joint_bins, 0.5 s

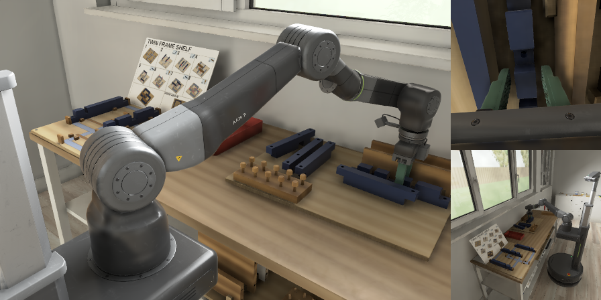R joints 18 76 30 0 74 -108, 746 -286 50, 0 1 -100, 100 1 0, 38. Torso joints 475. Base. Camera -288 -527 609, 69 58 -44, 64 -77 0

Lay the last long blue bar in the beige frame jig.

128 130 128 128 127 128 0 128 128 128 128
